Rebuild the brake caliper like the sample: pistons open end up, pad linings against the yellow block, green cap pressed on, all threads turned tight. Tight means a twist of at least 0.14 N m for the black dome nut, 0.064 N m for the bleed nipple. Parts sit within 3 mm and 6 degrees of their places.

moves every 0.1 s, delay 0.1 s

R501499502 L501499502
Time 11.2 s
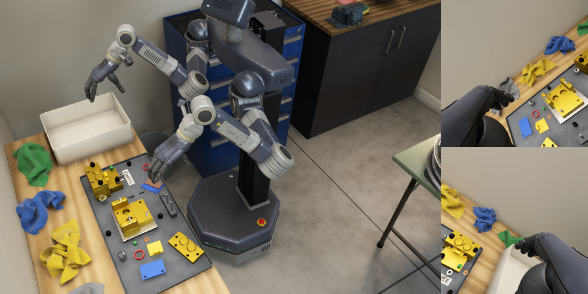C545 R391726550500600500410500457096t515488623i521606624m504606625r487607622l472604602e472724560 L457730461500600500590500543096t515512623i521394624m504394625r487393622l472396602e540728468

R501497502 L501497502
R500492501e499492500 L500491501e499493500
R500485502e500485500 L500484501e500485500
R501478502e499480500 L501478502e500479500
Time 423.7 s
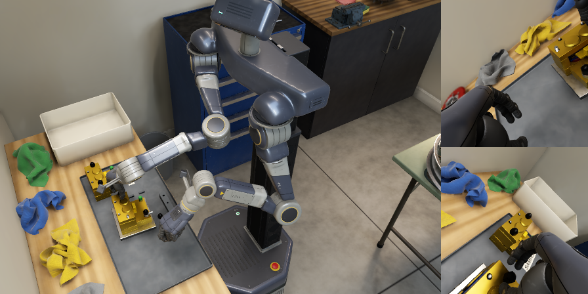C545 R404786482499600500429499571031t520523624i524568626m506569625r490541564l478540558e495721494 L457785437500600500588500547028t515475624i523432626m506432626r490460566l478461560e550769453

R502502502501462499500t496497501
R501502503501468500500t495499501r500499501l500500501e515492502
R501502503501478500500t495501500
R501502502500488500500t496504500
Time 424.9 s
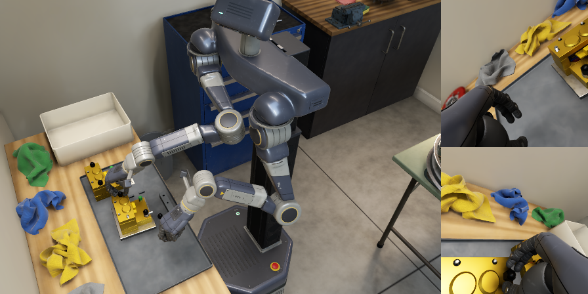C545 R405786482500600501401500517020t515529625i524562626m506564625r490540566l479540560e505717495 L458785437500600500588500547028t515475624i523432626m506432626r490460566l478461560e550769453

Ri500494500m500495500
Rt500500499i500497500m500495500
Rt500500499i499499499m500498500
Rt501512497i498493498m500496498r500500499l500500499
Rt502522493i498488496m500492496r500500497l500500497
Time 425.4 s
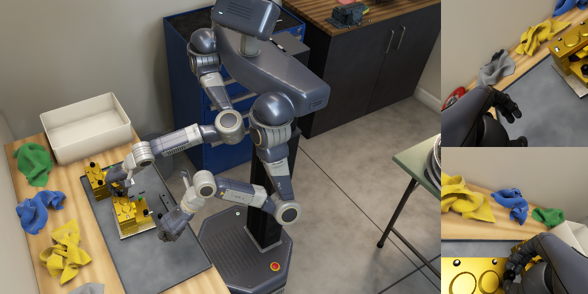C545 R404786482500600501401500517014t515531624i524559626m506559626r490540566l479540560e505717495 L458785437500600500588500547028t515475624i523432626m506432626r490460566l478461560e550769453

R501499502500501501500t502522493i498488496l501500497
R500499502500505501500m499491496r500500497
R500500502500510500500r500500497l501501498
R500500502500517500500l500500498e492505499
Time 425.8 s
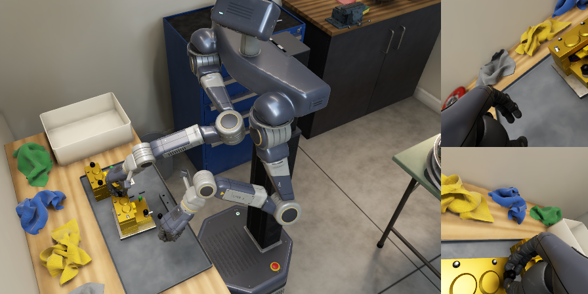C545 R405786482500600501402499522009t515534624i524557626m506558625r490540563l479540557e505718496 L458785437500600500588500547028t515475624i523432626m506432626r490460566l478461560e550769453

R500499502500525500500m500492496r500500497l500500498
R500500502500531500500t505522492i497488495m500491495r500500497l500500498
R500500503500534500500t507525490i497487494m500489494l500501498
R500499503500528500500t509527489i496486494m500488494r500501497l500501498e477499495
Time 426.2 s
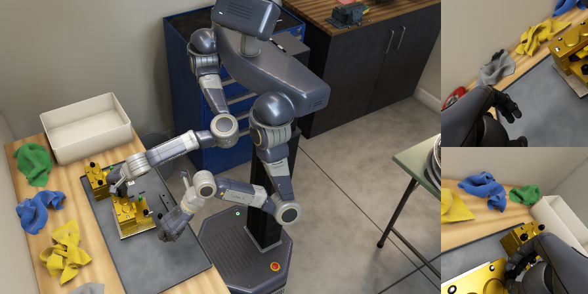C545 R405786482500600501419499558008t510535624i525556625m506558625r490540559l479540554e501721495 L458785437500600500588500547028t515475624i523432626m506432626r490460566l478461560e550769453

R500499503500520500500t511527489l500501498
R501499503499511500500t513527489l500501498
Rr500501499
Rt515527489
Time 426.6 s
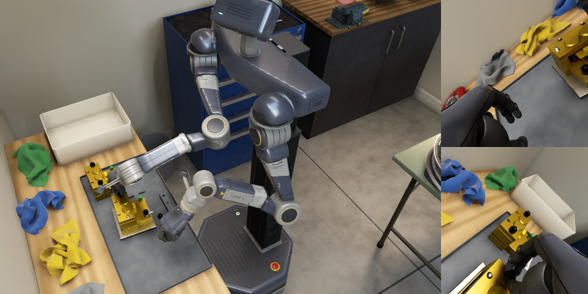C545 R405786482499600501436499577007t508535623i524555625m507558624r490541557l478541552e494721494 L458785437500600500588500547028t515475624i523432626m506432626r490460566l478461560e550770453

hold
Rt515527488i497486494m499488494r499502499
R500499502500503500500
R500499501500507500500t516528488
R500499501500510500500
